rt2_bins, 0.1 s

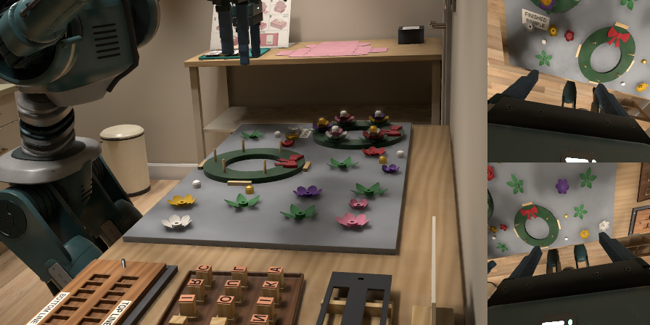R 405 -103 307, 0 0 -100, 0 -100 0, 110. L 355 222 237, 0 0 -100, 0 -100 0, 110. Base. Camera 707 -1291 453, -24 93 -29, 97 23 -7

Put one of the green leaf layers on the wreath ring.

0 128 128 128 128 128 128 0 128 128 128 128 128 128 0 135 131 127
